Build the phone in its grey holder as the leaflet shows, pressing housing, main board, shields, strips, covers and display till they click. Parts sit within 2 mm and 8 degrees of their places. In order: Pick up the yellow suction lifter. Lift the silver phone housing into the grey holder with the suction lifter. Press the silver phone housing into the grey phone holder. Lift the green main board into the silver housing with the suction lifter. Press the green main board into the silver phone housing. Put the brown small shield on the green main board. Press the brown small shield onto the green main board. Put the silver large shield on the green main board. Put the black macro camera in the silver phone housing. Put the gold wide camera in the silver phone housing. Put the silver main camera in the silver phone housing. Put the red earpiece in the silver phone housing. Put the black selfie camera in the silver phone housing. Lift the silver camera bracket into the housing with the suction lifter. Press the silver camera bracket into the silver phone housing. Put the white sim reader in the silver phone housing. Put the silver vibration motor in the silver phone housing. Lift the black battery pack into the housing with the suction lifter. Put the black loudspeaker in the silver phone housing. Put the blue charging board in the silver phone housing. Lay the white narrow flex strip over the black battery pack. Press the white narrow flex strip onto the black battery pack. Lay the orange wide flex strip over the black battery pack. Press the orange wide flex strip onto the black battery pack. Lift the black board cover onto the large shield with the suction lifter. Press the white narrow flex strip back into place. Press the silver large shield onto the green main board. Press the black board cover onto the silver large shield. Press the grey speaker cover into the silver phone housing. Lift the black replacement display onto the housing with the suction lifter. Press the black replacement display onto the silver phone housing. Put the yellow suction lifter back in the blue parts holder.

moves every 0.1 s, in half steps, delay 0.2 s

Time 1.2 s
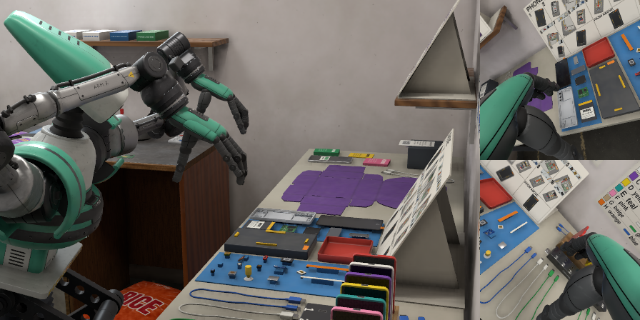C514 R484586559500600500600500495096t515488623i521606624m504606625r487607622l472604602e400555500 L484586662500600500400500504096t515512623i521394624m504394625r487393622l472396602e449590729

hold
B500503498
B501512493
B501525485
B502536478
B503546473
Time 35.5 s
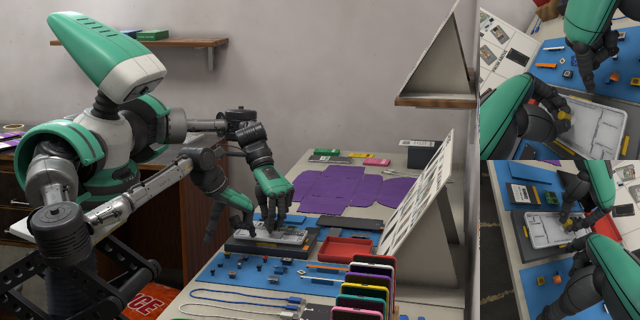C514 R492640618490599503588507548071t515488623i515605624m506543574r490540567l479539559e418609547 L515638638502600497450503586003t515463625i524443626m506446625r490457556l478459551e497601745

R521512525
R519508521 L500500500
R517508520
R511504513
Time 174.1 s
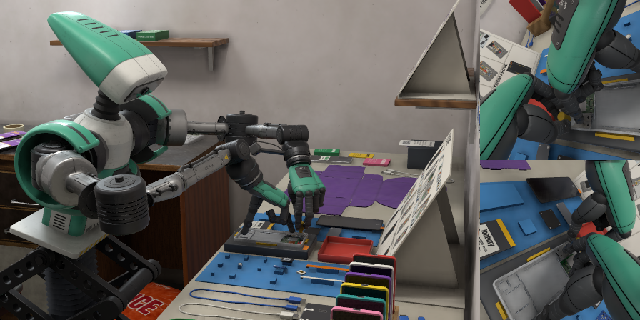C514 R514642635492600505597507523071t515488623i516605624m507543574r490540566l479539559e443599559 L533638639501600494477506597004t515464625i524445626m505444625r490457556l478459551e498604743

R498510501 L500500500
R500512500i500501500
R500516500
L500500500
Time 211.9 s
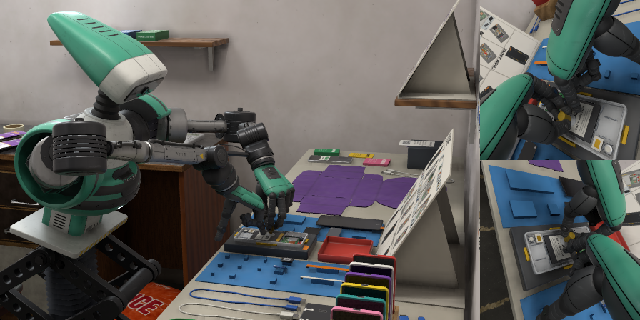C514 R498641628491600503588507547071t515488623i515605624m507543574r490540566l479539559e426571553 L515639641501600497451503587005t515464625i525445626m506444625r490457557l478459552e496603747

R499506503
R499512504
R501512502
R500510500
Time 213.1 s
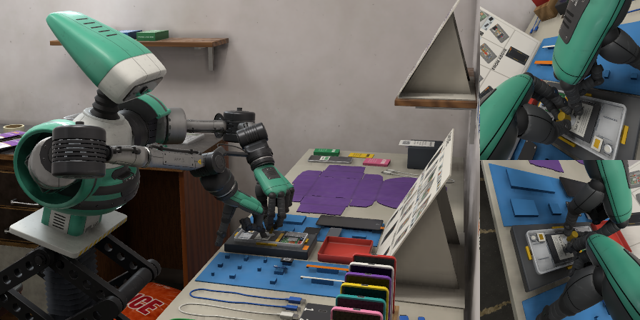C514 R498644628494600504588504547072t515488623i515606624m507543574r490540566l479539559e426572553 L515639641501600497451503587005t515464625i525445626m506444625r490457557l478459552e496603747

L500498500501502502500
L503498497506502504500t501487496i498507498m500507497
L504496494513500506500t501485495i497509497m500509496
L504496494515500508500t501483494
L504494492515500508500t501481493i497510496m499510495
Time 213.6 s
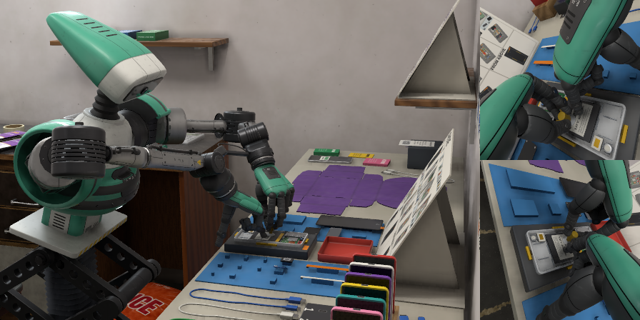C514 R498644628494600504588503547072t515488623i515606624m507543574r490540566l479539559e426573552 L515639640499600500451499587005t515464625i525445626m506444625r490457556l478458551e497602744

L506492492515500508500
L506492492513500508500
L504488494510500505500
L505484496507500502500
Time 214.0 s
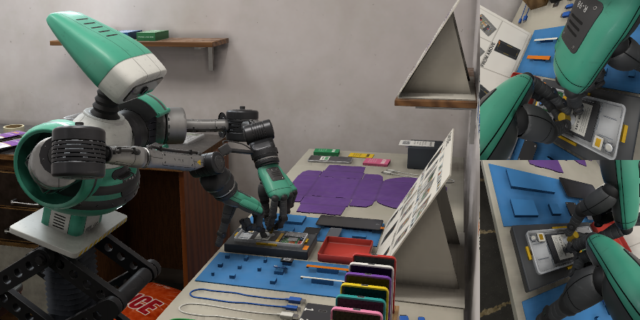C514 R498644628494600504588503547072t515488623i515606624m507543574r490540566l479539559e426573552 L516638640493599510452488587004t515464625i524445626m505444625r490457556l478458551e499600739

L507478502
R500512500 L509480508
R500502500 L509486508
R497492499i500498501
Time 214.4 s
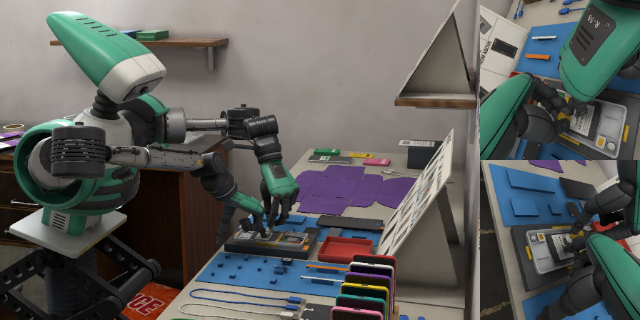C514 R498644628494600504588503547072t515488623i515607623m507543574r490540566l479539559e426573553 L516635640491598515452482586001t515462624i524446626m505446625r490457556l478458551e500598736

R491482492
R482476485
R476476476i500501500e465494488
R475480474
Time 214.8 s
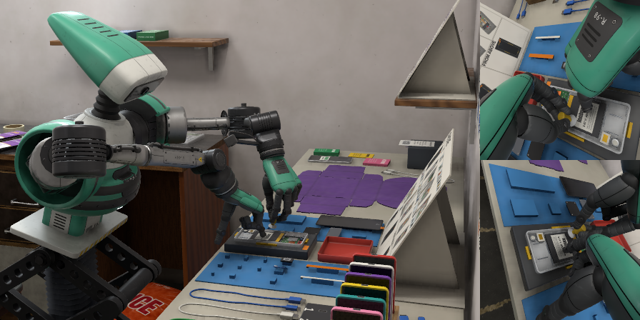C514 R497642627492600503588506547071t515488623i515605624m507543574r490540566l479539559e424572551 L517634640490598515452482586002t515462624i524445626m505445625r490457556l478458551e500597736

R484490484
hold
hold
hold
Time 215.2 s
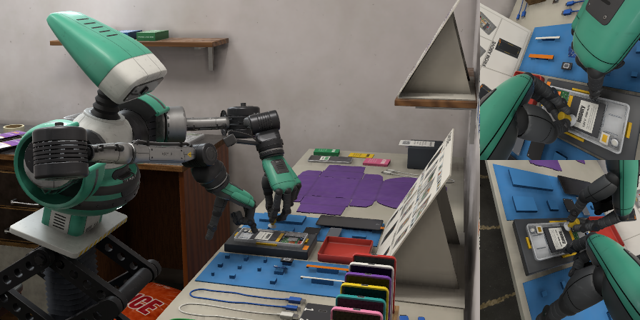C514 R493638623491600503588506547071t515488623i515604624m507543574r490540566l479539559e418572549 L517633640491598515452482586003t515463624i524445626m505445625r490457556l478458551e500597736

Rt500503501i500497501 L507490517497502499500t501484494m501508496
R500498500t500508501i500492501 L519482534495506497500t500486495i498509496m501507496e491494538
R510490497500506500500t500511501i500488501 L533486559492510496500t500487496i498509497m501507497e483498560
R518484492497514499500t500512500i500490500 L545494576491512497500t500489497i498507498m500506498e476508575
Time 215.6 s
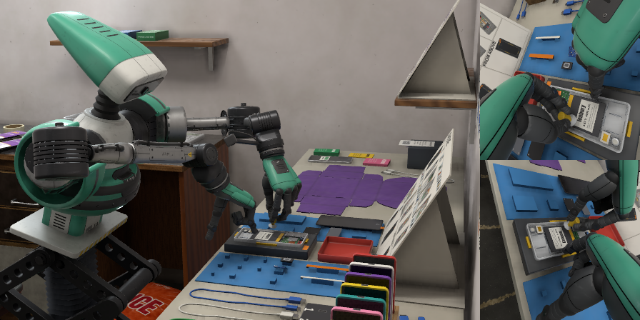C514 R493638623491600503588507547069t515489623i515603625m507543574r490540566l479539559e418572550 L518632643491599514453483587003t515463624i524445626m506444625r490457556l478458551e499597740

R529490486497524497500t500510498 L551500587488512495500t500491497i498506498m500505498e467514582
R538498481497530497500t500511492i500493491 L551502587488514495500
R543500478497534497500t500513483i500489484 L550498585488514495500
R545500475497534497500t500510485i500489483 L548502579490512495500t500491498m500504498
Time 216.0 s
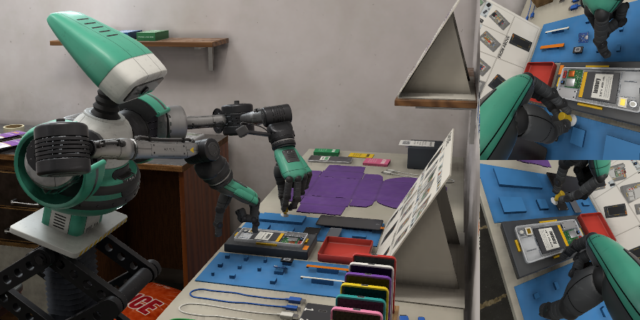C514 R497636621492600503592506538049t516502624i515590626m507543574r490540566l479539559e420570551 L526631657495600509460490591004t515464625i524445626m506444625r490457556l478458551e494598753

R545500477497534497500t500509489i501491489 L535510558492508496500
R544500480497534497500t500507498i500499500 L520516536496504499500l501501501
R543498478496534495500t500503499i500498499m500500499r500500499e528484521 L509510514497502499500
R545498477496534495500t500501499i500497499m499500500r500501500e528484522 L503504503
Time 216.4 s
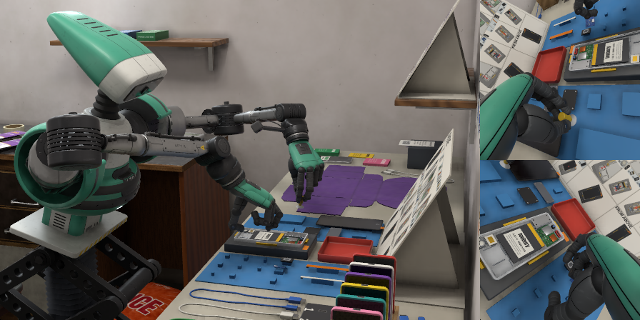C514 R507636616495600503599505513028t516516608i516577608m507543574r490540566l479539559e425568554 L536632673499600501468499595005t514464625i524445626m506444625r490457556l478458551e487601764

R545498477497534497500t501503499r500501500e531486524
R543504478497534497500i501496500r500500501 L498500501
R538516481497528497500i500497500
R529532485497522497500
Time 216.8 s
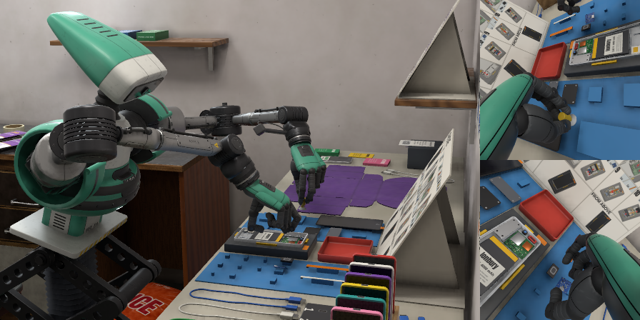C514 R518636611498600501599502484022t517521606i517573608m506543574r490541566l479539559e433565560 L537634674500600500469500595005t514464625i524445626m506444625r490457557l478459552e486602766

R516540491497514499500t499497500r500500499
R505540496t500501499i501496499m501500499r500500498l500500499
R498526501499500498500t500499500i500499500m501500500r500500499l500500501
Rt500503499i500497499m500500499r500500499l500500499
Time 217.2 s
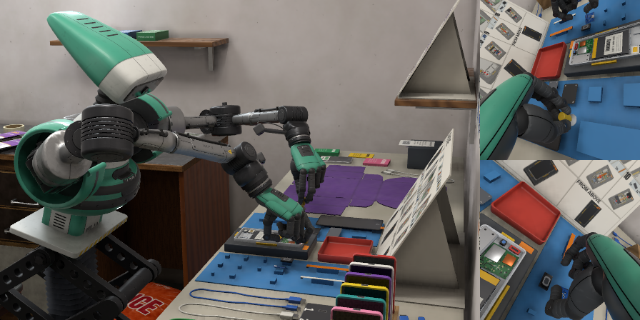C514 R523642609500600500596500471019t517523606i517571608m506543574r490540567l479539559e438567562 L537634674500600500469500595005t514464625i524445626m506444625r490457557l478459552e486602766

Rt500501500i500502500m500500501r500500501l500500501
Lt501491497i499505498r500500501
R500502500i500502501
R502512499
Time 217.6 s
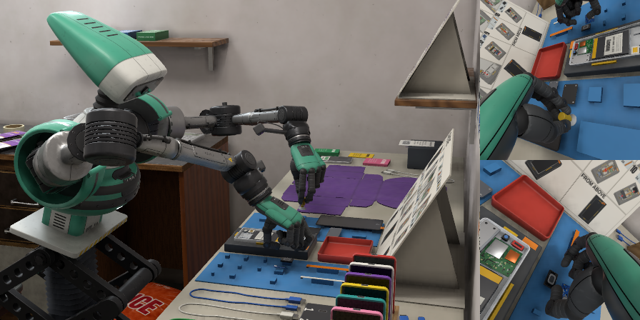C514 R523646609500600500596500471017t517524606i517568607m506543573r490540565l479539559e439568562 L537633674500600500469500595005t514464625i524445626m506444625r490457557l478459552e486602766

R500524500
R500526500
R500522500
R500510500
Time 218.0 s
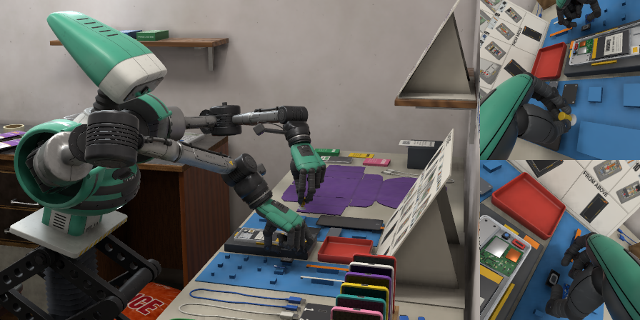C514 R523648608500600500596499471018t517524606i517570608m506543574r490540566l479539560e439569562 L537634674500600500469500595004t515464625i525445626m506444625r490457558l479459552e486602766

hold
R499500503
hold
Rt500502501i500497500
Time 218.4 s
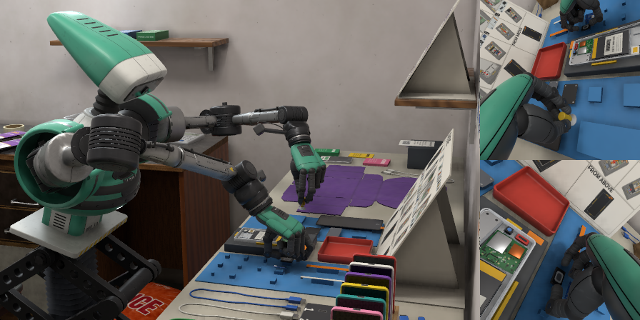C514 R523651609500600500596499471018t517524606i517570608m506543574r490540566l479539560e440571562 L537634674500600500469500595004t515464625i525445626m506444625r490457558l479459552e486602766

Rt500504501i500495500
Ri500495500
Rt501504500i501495500
Ri501495500 Lt502491497i498506498
Rt500498499i500499499
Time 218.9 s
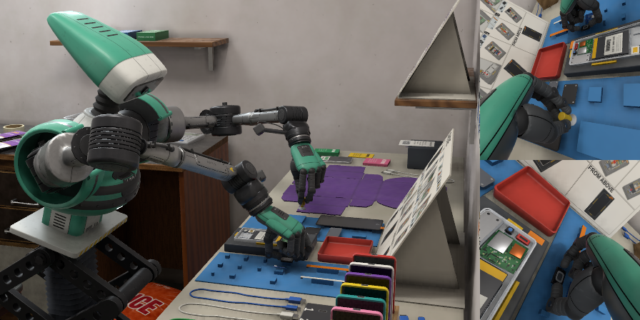C514 R523651609500600500596499471012t517527607i517566608m506543574r490540566l479539560e440571562 L537634674500600500469500595004t515464625i525445626m506444625r490457558l479459552e486602766

Rt500501498i500497498m500500498r500500498l500500498
Rt500502498i501497498m500500497r500500497l501500497
Rt500504499i500496499m500500497
Ri501496499m500500497r500500497l501501497
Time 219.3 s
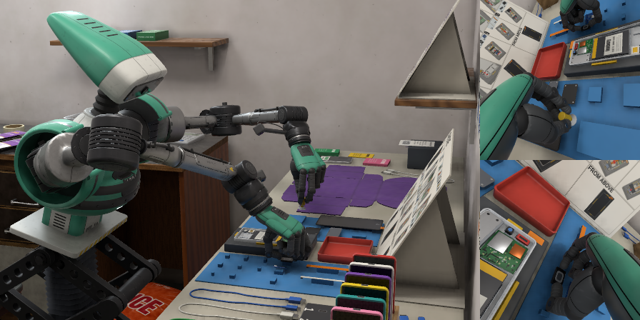C514 R523651609500600500596499471012t517526606i518564608m506543573r490540565l478539559e440571562 L537634674500600500469500595004t516464625i525445626m506444625r490457558l479459552e486602766

Rm500500497r500500497
Ri501495498m500500497l500500498
Rt500503498m500500497r500500497l500500498
R500496500
